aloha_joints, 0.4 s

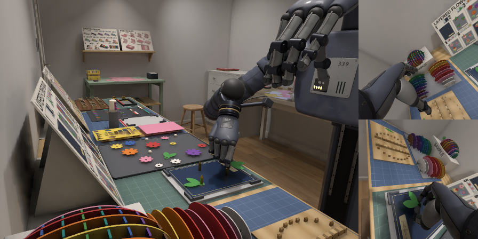R joints 42 29 -51 118 42 -81 21, 473 -38 43, 0 0 -100, 73 68 0, 4, tips 17 32 107, 18 59 109, 7 44 70, -10 41 62, -21 40 56. L joints 77 33 -35 103 51 -115 40, 563 206 315, 0 0 -100, -100 0 0, 96, tips 15 12 123, 21 -106 124, 4 -106 125, -13 -107 122, -28 -104 102. Torso joints 645. Base. Camera 896 445 345, -46 -85 -26, -88 48 2
[1.339, 0.573, -0.603, 1.797, 0.896, -2.012, 0.705, 1.00, 0.015, 0.012, 0.123, 0.021, -0.106, 0.124, 0.004, -0.106, 0.125, -0.013, -0.107, 0.122, -0.028, -0.104, 0.102, 0.737, 0.515, -0.888, 2.062, 0.737, -1.414, 0.366, 0.05, 0.017, 0.032, 0.107, 0.018, 0.059, 0.109, 0.007, 0.044, 0.070, -0.010, 0.041, 0.062, -0.021, 0.040, 0.056, 0.645, 0.000, 0.000, 0.000]

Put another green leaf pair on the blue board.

[1.339, 0.573, -0.603, 1.797, 0.896, -2.012, 0.705, 1.00, 0.015, 0.012, 0.123, 0.021, -0.106, 0.124, 0.004, -0.106, 0.125, -0.013, -0.107, 0.122, -0.028, -0.104, 0.102, 0.729, 0.517, -0.890, 2.044, 0.745, -1.395, 0.348, 0.01, 0.017, 0.034, 0.106, 0.018, 0.055, 0.107, 0.007, 0.044, 0.070, -0.010, 0.041, 0.062, -0.021, 0.040, 0.056, 0.645, 0.000, 0.000, 0.000]
